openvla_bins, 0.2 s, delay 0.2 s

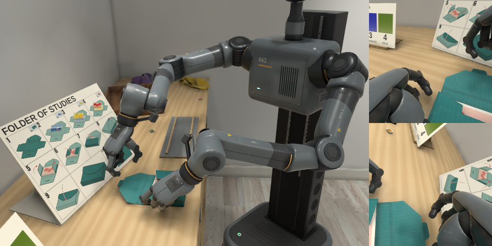R -181 137 971, 18 84 52, -73 46 -50, 35, tips 17 11 112, 27 82 114, 6 44 75, -12 33 68. L -68 218 896, -19 58 79, 82 -35 45, 35, tips 19 -11 112, 27 -81 114, 6 -44 75, -12 -33 67. Base. Camera 585, -3 -91 -40

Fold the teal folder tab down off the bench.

127 130 131 128 128 128 93 128 128 128 128 128 128 128 128 128 128 128 128 128 128 128 128 128 128 93 128 128 128 128 128 128 128 128 128 128 128 128 128 128 128
